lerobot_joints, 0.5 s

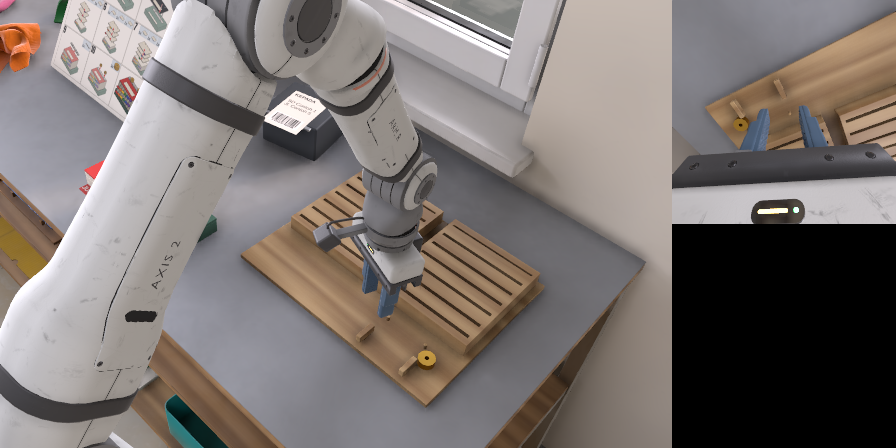R joints 6 35 114 1 31 23, 538 -53 85, -1 1 -100, 50 86 0, 35. Torso joints 480. Camera -30 -309 826, 62 36 -70, 56 -83 6
{"j1.pos": 6.4, "j2.pos": 34.9, "j3.pos": 114.3, "j4.pos": 0.6, "j5.pos": 31.2, "j6.pos": 23.3, "grip.pos": 32, "t1.pos": 480.3}

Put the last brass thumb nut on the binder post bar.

{"j1.pos": 16.3, "j2.pos": 39.4, "j3.pos": 112.0, "j4.pos": -0.3, "j5.pos": 28.2, "j6.pos": 1.7, "grip.pos": 32, "t1.pos": 480.3}
